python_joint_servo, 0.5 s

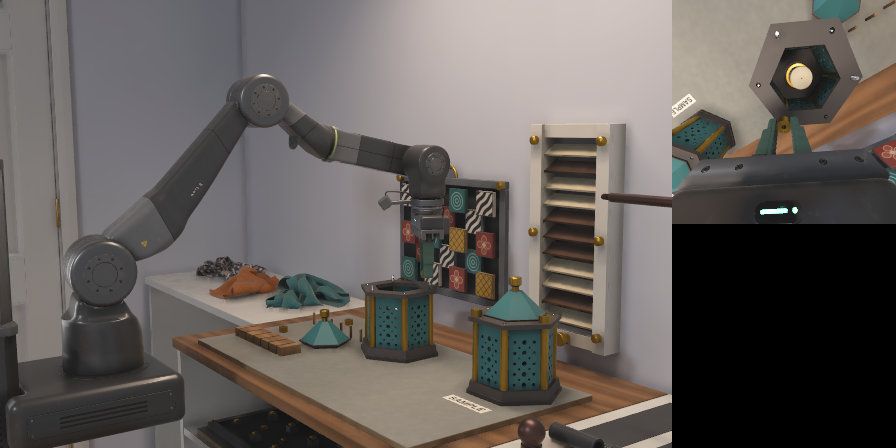R joints 7 53 50 0 77 -161, 700 -147 1013, 0 0 -100, 44 90 0, 19. Torso joints 484. Base. Camera -364 -1486 1325, 53 84 -12, 85 -53 -1
arm.servo_j([0.126, 0.917, 0.874, 0.002, 1.351, -2.812])
arm.gripper.move(0.019)
torso.move(0.484)
base.move(0.000, 0.000, 0.000)

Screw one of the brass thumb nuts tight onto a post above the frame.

arm.servo_j([0.128, 0.943, 0.852, 0.002, 1.347, -2.812])
arm.gripper.move(0.009)
